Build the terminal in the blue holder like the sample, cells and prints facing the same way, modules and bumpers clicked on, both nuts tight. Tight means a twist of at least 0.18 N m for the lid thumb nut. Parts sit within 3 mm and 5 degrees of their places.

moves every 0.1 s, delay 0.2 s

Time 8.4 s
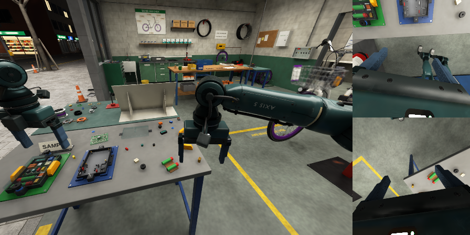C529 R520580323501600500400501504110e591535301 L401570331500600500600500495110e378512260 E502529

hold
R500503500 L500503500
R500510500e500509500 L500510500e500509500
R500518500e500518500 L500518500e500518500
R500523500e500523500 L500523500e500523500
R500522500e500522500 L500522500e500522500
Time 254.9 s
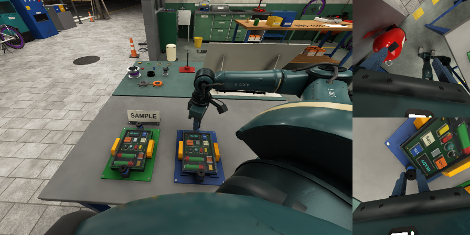C544 R524609347501600500454500411025e596546326 L359565248500600500581500558110e386507178 E463544

R499499500
hold
R499500501500501500500
hold
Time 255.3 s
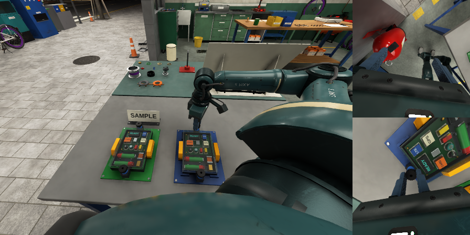C544 R524609346501600499454500411025e596546326 L359565248500600500581500558110e386507178 E463544

R500502501
R500503501
R500505500
hold
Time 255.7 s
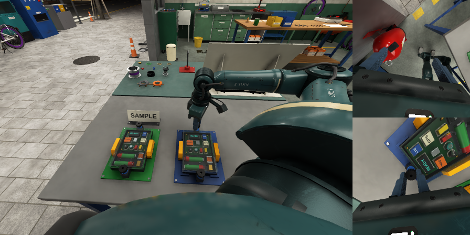C544 R524609347501600499453500411025e596546327 L359565248500600500581500558110e386507178 E463544

hold
hold
hold
hold
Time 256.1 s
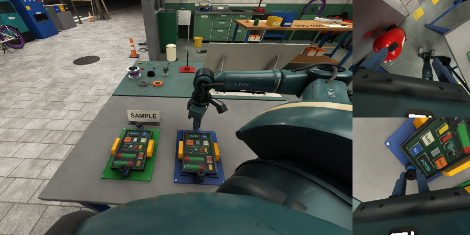C544 R524609347501600499453500412025e596546327 L359565248500600500581500558110e386507178 E463544

hold
hold
R500502501
R501500501500499501500
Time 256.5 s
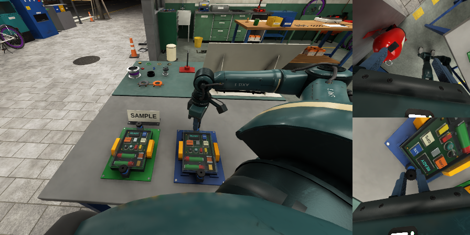C544 R524609347501600499453500412025e596546327 L359565248500600500581500558110e386507178 E463544

hold
R500500502
R499501501
R498501500
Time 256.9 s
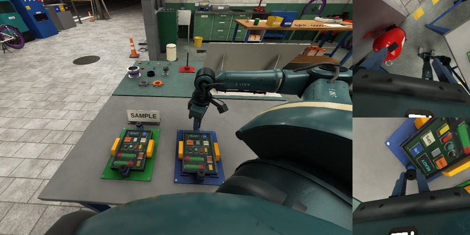C544 R524609347500600499454499411025e596546326 L359565248500600500581500558110e386507178 E463544

hold
R499501499
R500501500
hold
